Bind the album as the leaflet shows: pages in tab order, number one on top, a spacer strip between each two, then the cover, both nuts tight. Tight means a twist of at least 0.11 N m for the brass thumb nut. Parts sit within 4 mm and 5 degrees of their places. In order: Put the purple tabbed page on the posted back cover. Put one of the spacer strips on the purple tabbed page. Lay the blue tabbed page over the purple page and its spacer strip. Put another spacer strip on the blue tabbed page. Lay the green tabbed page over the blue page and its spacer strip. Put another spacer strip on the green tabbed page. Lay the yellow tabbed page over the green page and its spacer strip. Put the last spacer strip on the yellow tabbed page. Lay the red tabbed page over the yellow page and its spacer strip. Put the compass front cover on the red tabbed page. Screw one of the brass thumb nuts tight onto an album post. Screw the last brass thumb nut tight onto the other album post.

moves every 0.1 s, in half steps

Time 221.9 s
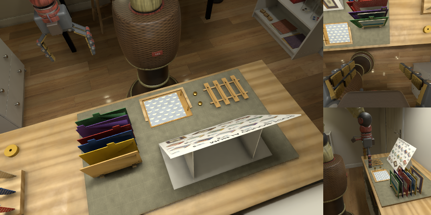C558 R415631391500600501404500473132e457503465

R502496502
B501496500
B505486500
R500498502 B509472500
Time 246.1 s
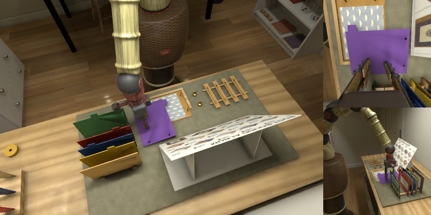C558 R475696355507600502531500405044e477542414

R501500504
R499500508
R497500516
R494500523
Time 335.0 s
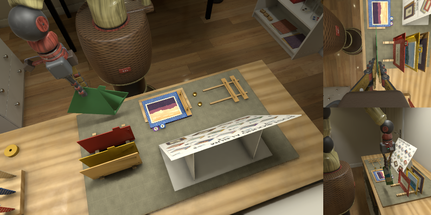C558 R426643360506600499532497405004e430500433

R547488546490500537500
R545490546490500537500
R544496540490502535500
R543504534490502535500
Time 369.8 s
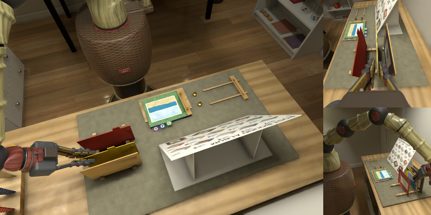C558 R429672307560576524532506405010e409556371

hold
hold
hold
hold
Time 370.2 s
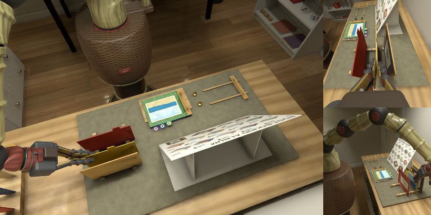C558 R429672307560576524532506405004e409556371

hold
R500496502
hold
hold
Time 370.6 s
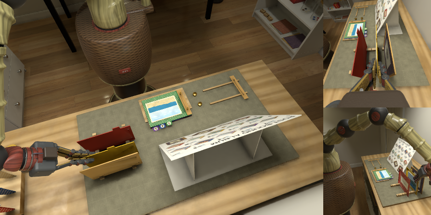C558 R429672307560576524532505405003e409556371

hold
R502490502
R502482502
R502456502
R501432504
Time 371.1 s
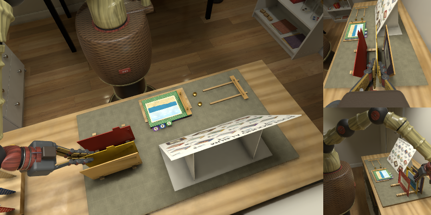C558 R429669307560576524531506405003e409554372

R502402502
R502386502
R502376502
R502376502
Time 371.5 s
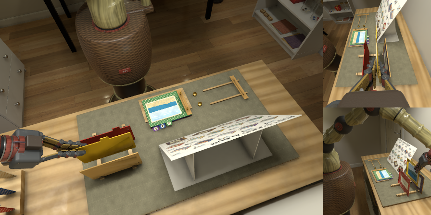C558 R429648307560577524531505405003e411542378

R502376502
R501380506
R500394526497500504500
R496412550496500510500
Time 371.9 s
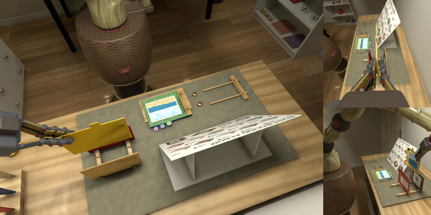C558 R429626308559577524531505405003e413531386

R494438584493500517500
R492458606492498521500
R493478614491498527500
R496490609493498529500
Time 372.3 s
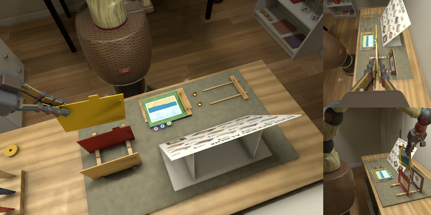C558 R427617327548586518530503405003e418513406

R504512594492498535500
R513532581490498537500
R520546574487498538500
R522550575487498540500
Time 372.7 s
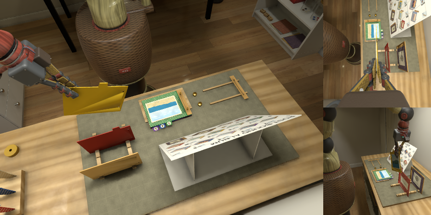C558 R429623344526596512530504405003e427502423

R522548575487498540500
R522546575487498540500
R520546574487498538500
R520548572487498538500
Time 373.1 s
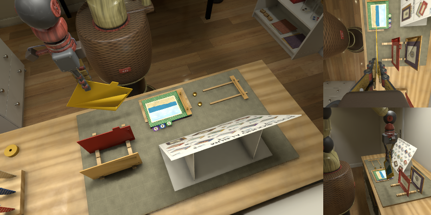C558 R433633358497600502530503405003e435497437

R523546569487500538500
R529542560487500538500
R535534546487500538500
R539530531487498538500
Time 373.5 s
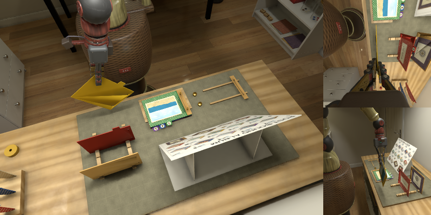C558 R438642370470595493531502405003e442497440

R543524521485500538500
R543524519486500536500
R541522519486500536500
R542522517488500536500
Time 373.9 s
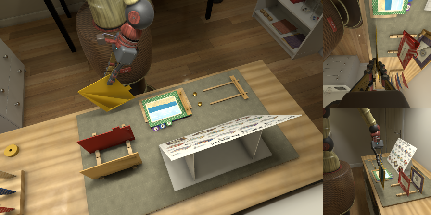C558 R447647373446583483531501405003e456503434

R540524517488500536500
R536528516488500535500
R524536512492498525500
R511542508494498513500
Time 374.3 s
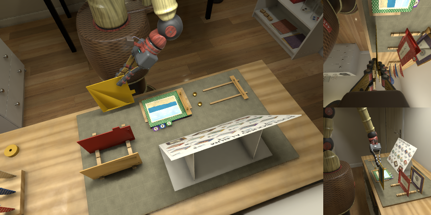C558 R455653376429566477531501405003e474514426

R499540504497500504500
R497532504
R497520504
R500508502500500500510
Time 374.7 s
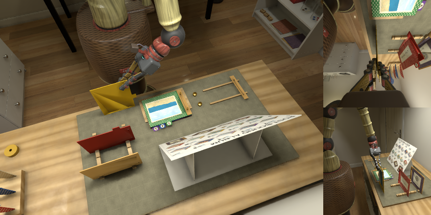C558 R455660376427564476531500405003e479519422

R500500502500500500508
hold
hold
hold
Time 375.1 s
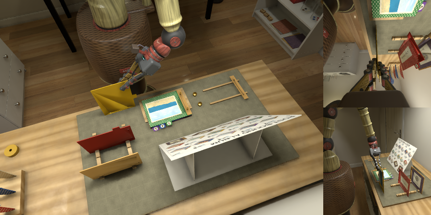C558 R456661376427564476531500405005e480519421

hold
hold
hold
hold
R496498501501500496500
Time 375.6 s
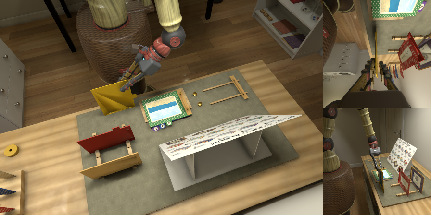C558 R456661376427564476531500405014e480519421

R494498499501500492500
R490496498505500481500
R486496498509500471500
R482494497512500464500
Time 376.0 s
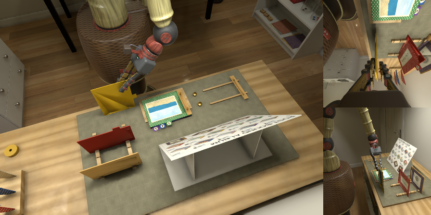C558 R454661376437575479531500405014e473515423

R483494495513500462500
R485494495513500462500
R487494496513500462500
R484494497513500462500
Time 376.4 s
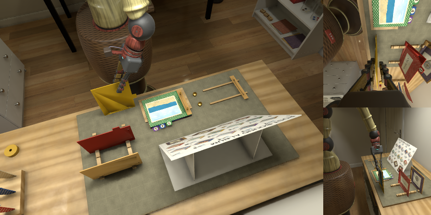C558 R451661375460591487531501405014e458507427

R483492495511500459500
R483494495511500461500
R483492495513500462500
R483494495513500462500
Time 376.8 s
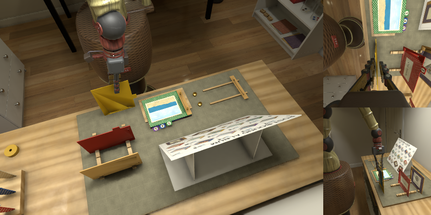C558 R448660374485599496531500405014e446502429

R481494495513500462500
R480496497513500462500
R482494497513498462500
R484494497513498462500
